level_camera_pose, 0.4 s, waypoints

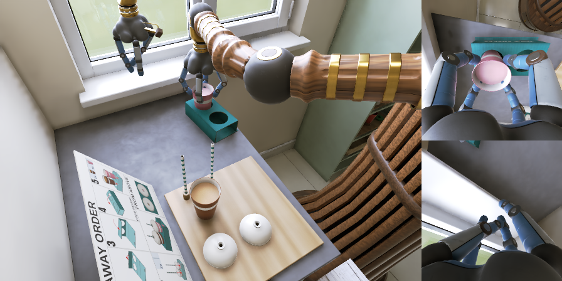R -255 515 853, 0 100 0, -96 0 -29, 0, tips 0 27 161, 32 5 189, -1 35 190, -32 3 189. L -23 611 816, 1 100 -1, 99 -1 -15, 76, tips 0 48 178, 47 0 178, 0 -48 178, -47 0 178. Base. Camera 1585, 1 74 68, 100 -1 0
R436629463500600500404500471000t500500500i500500500m500500500r500500500 L494653454501600499599499485076t500500500i500500500m500500500r500500500 B500500500

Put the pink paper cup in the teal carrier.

Rt500502498m500498500r500500501 L494656454501600499599499485061t500494499i491500498m502509497r507501498
